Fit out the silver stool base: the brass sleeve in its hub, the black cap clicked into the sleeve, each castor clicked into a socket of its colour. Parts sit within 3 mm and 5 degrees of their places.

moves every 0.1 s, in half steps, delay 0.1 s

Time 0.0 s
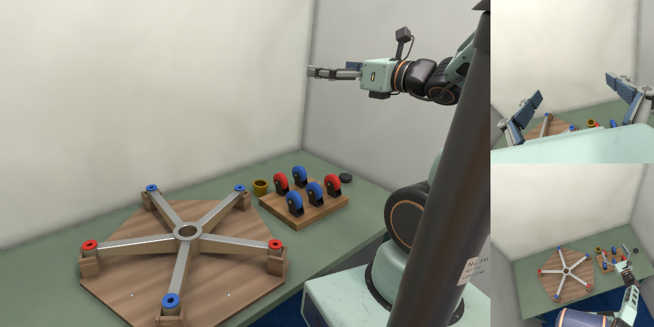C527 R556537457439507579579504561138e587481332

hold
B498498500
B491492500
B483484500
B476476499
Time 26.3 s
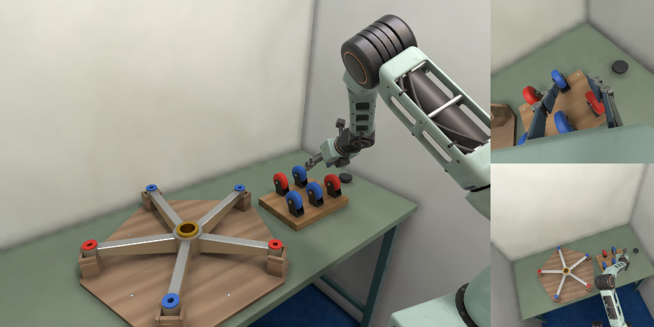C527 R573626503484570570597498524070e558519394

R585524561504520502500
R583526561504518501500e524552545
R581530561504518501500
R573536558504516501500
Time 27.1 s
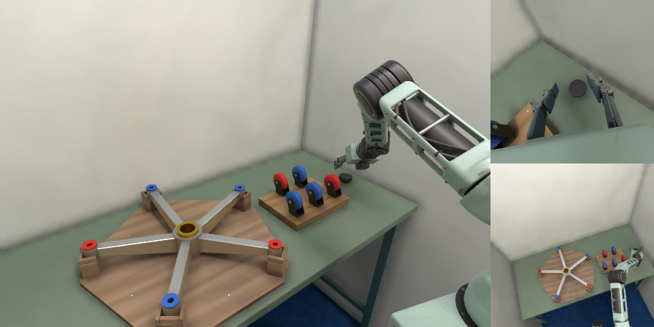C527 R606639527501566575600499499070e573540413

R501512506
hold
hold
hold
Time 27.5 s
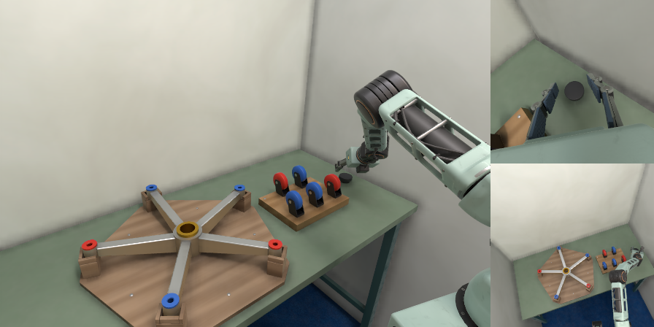C527 R608643529502566575600499498070e574544415

R498516498
R499532496
R498536498
R498528500
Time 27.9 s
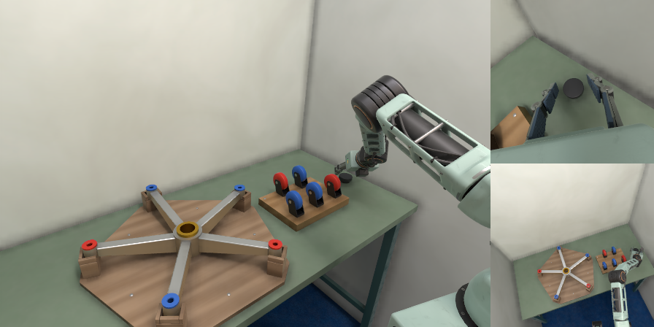C527 R608647529502566575600499498070e574547415

R500516500
hold
hold
R500500498500500500460
R500500500500500500460
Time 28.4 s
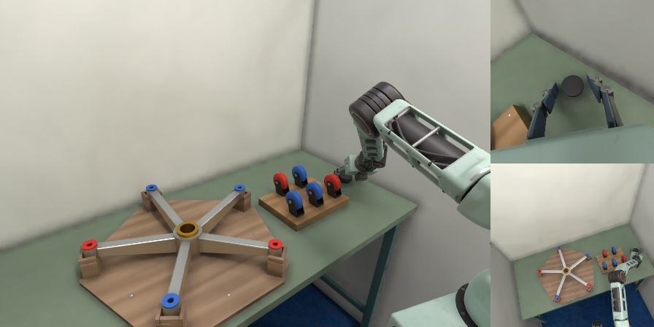C527 R608650529502566575600499498070e573550416

R500500500500500500460
R500500500500500500460
R500500500500500500460
R500500500500500500490
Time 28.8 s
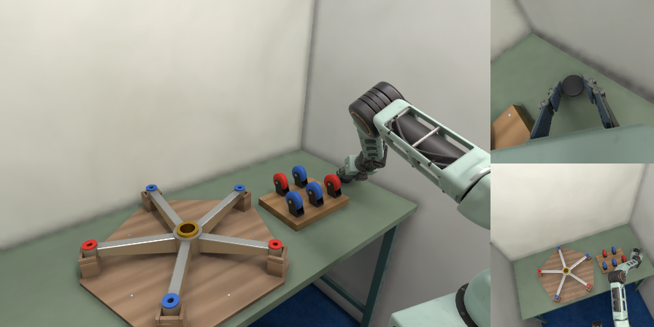C527 R608650529502566575600499498050e573550416

R500500500500500500490
R500500500500500500490
hold
hold
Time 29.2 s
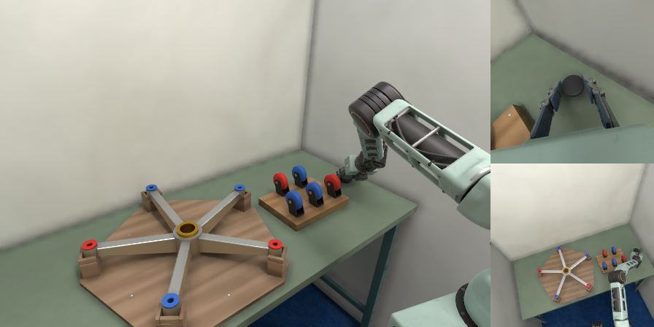C527 R608650529502566575600499498049e573550416

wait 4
R500502500
hold
hold
R500482498
R496458498
R485430490500496500500e494440481
R471418478500494500500e485428472
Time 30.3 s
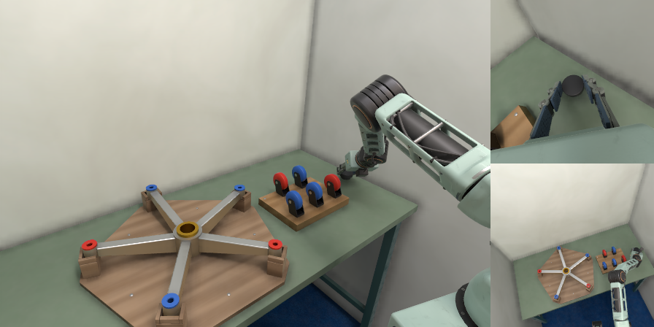C527 R607644528502566575600499499049e573546415

R452422466500490500500e479422461
R435432455498486500500e472426454
R424446448498484500500
R417456441500484500500
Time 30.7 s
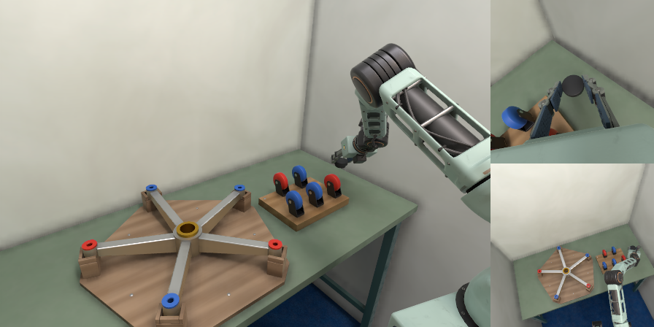C527 R595628520495566575600499507049e568531407

R415468439500484500500
R413476438498482500500
R411482438498480500500
R409486436500480500500e466470447
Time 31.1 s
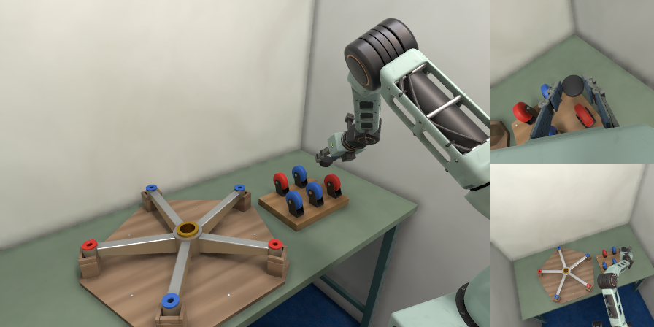C527 R577621507486566574598499520049e560519395

R410490434500480500500e464476447
R409492436500480500500e470478450
R409494436500480500500e476478453
R411498436498480500500e478482455
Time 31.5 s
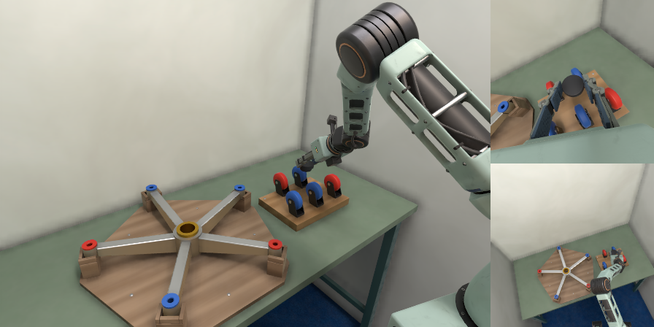C527 R557619493475566571594499534049e553514384

R411500436498480500500
R411502436500480500500
R412502434500480500500
R412502434498480500500
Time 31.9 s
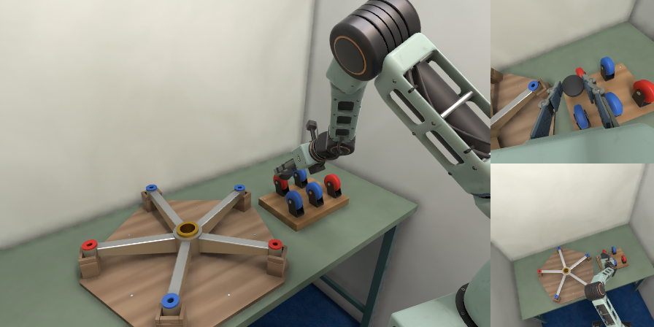C527 R537619478465566567588498548049e548510374

R411504436498480500500
R411504436500480502500
R412504434500480502500e479500461
R412504434500480500500
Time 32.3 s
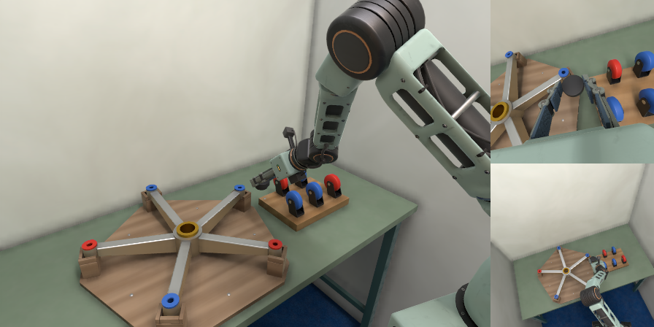C527 R518620464456566560580499560049e544508365

R410506434500480500500
R410506434500482500500
R412506434498482500500
R413506436498482500500
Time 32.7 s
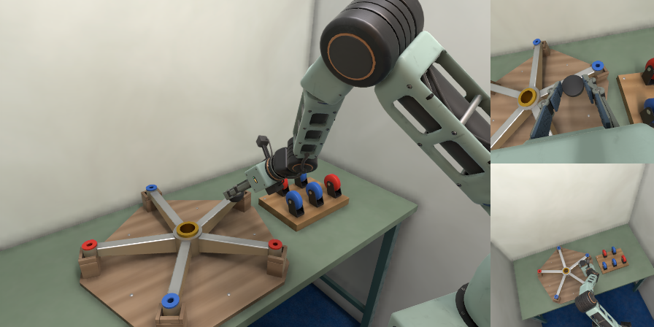C527 R498621450448567553570498571049e540508356

R413508436500484500500
R414510434500484502500
R419510439500486502500e478516465
R432512449500490500500
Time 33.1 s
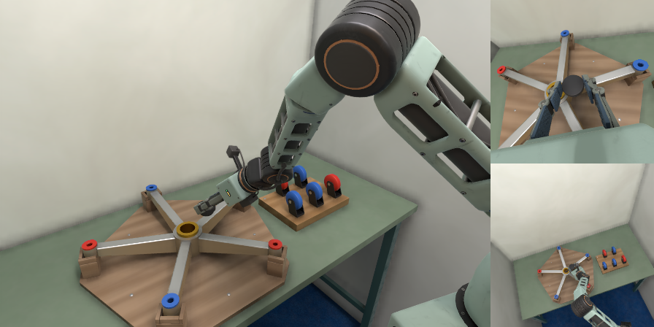C527 R479623436441567546561499579049e537510349

R449514461500494500500
R469512476
R487510488500498500500
R494504497
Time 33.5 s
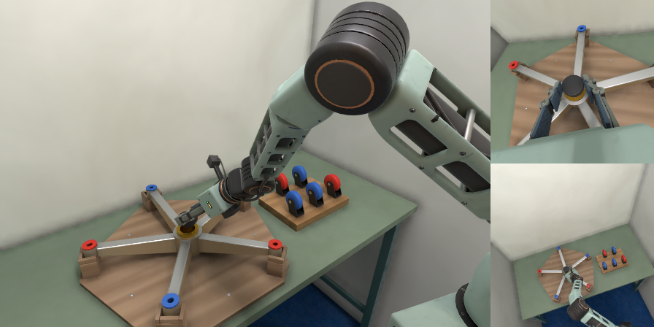C527 R469625429440567544558499581049e533513344

hold
hold
hold
hold
R500508500
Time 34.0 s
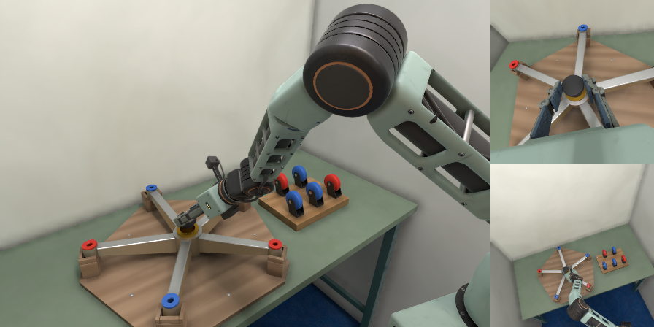C527 R469626429440567544558499582049e532514344

R498514502
R498516502
R500514500
R500516500
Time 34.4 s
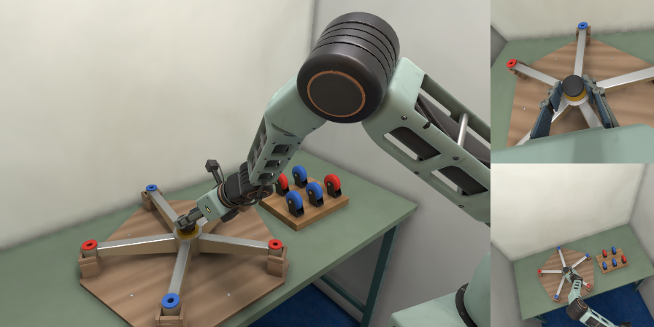C527 R468628429440567544558499581049e531516344

R500520500
R500520500
R502516498498500498500
hold
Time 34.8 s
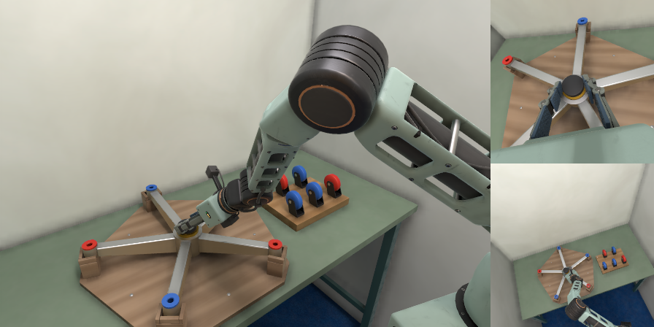C527 R468632429440566544558499582049e529519344

R500506500500500498514
R500504500
R500502500
hold
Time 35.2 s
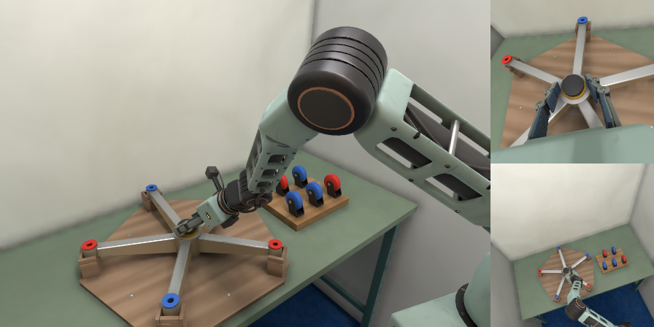C527 R468632429440567544558498582063e528519344

R500498500
R500482500500500502500
R500470500
R500472502
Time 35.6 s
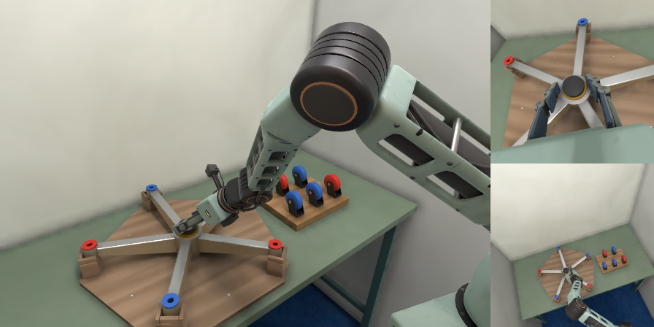C527 R468630429440566544558499582063e529518344

R498484504498500500500
R498492504498500502500
hold
R500500500
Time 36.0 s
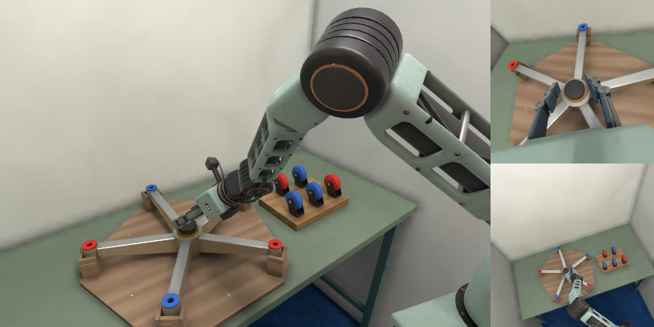C527 R468627429439567543558500582063e532515345

R500500500500500500468
hold
hold
hold
hold
